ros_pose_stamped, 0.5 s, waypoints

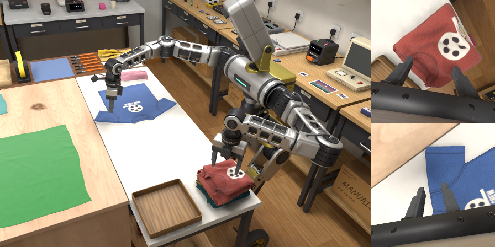R 609 -297 934, 14 0 -99, -35 -94 -5, 32. L 357 288 972, 3 0 -100, -63 78 -2, 77. Base. Camera 905 961 1767, -39 -71 -58, -89 45 5
right_pose: {position: {x: 0.6087, y: -0.2970, z: 0.9337}, orientation: {x: -0.982, y: 0.178, z: -0.068, w: 0.013}}
right_gripper: {position: 0.0321}
left_pose: {position: {x: 0.3571, y: 0.2885, z: 0.9715}, orientation: {x: -0.332, y: 0.943, z: -0.005, w: 0.015}}
left_gripper: {position: 0.0773}
base: {forward: 0.0000, left: 0.0000, turn_left: 0.000}

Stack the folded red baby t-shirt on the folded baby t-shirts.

right_pose: {position: {x: 0.6088, y: -0.2970, z: 0.9337}, orientation: {x: -0.982, y: 0.178, z: -0.068, w: 0.013}}
left_pose: {position: {x: 0.3735, y: 0.2911, z: 0.9648}, orientation: {x: -0.156, y: 0.988, z: -0.004, w: 0.009}}
left_gripper: {position: 0.0872}
